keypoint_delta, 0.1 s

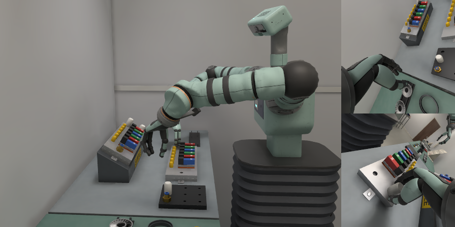R 31 498 1543, 0 100 1, 5 0 -100, 32, tips 12 17 105, 18 62 105, 3 61 105. L -44 330 928, 0 100 0, 83 0 -56, 25, tips 13 -21 105, 18 -58 105, 3 -58 105. Base. Camera 549, 0 22 97, 100 0 0

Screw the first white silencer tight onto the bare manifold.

R499500499475500496525500502t500499500i500500500m500500500 L499501499504499498497499503t500500499i500500500m500499500 B500500500
